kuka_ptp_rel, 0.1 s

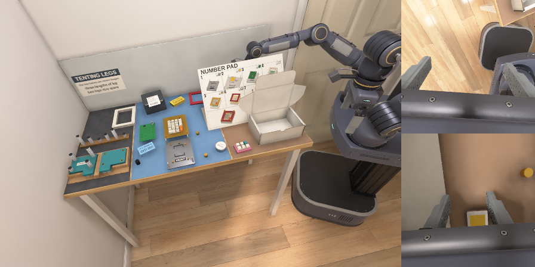R joints -15 64 13 40 -29 69 -4, 688 -8 906, 24 14 -96, 51 -86 0, 54. L joints 27 -16 8 92 -17 96 -23, 268 395 1110, 0 0 -100, 0 -100 0, 110. Torso joints 429. Base. Camera 510 1010 1590, 30 -64 -71, -94 -33 -10

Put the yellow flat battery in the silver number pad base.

R: PTP_REL {A1 1.05, A2 -3.18, A3 -0.24, A4 5.87, A5 -0.05, A6 -2.64, A7 0.92}
